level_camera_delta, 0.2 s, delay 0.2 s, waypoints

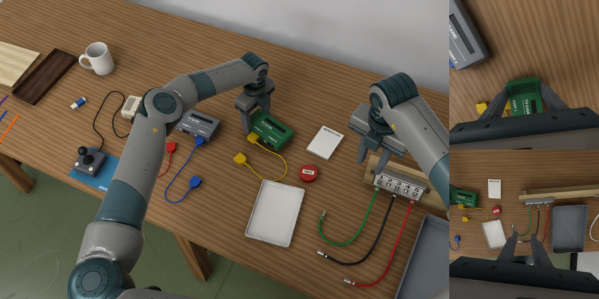R 240 987 581, -1 100 2, 76 2 -65, 36. L -26 1265 922, -1 100 0, 70 0 72, 77. Camera 2090, -9 84 54, 99 10 0

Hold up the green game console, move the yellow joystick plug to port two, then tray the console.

R394522502528527514500 L471452448483481507490
